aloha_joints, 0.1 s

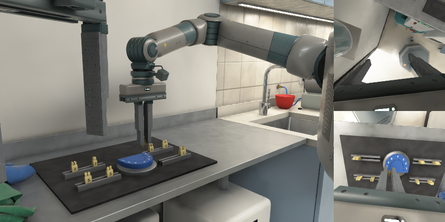R joints 109 24 -110 103 -75 75 -71, 580 -75 91, 0 0 -100, 57 82 0, 13. L joints -5 127 12 118 125 -78 30, 430 436 253, 0 0 -100, 0 -100 0, 128. Torso joints 691. Base. Camera 233 643 336, 35 -92 -19, -93 -36 0
[-0.083, 2.210, 0.215, 2.064, 2.185, -1.364, 0.527, 1.00, 1.903, 0.410, -1.911, 1.789, -1.311, 1.316, -1.248, 0.10, 0.691, 0.000, 0.000, 0.000]

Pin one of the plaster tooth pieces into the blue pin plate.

[-0.084, 2.210, 0.215, 2.064, 2.185, -1.364, 0.527, 1.00, 1.903, 0.411, -1.913, 1.796, -1.319, 1.309, -1.241, 0.05, 0.691, 0.000, 0.000, 0.000]
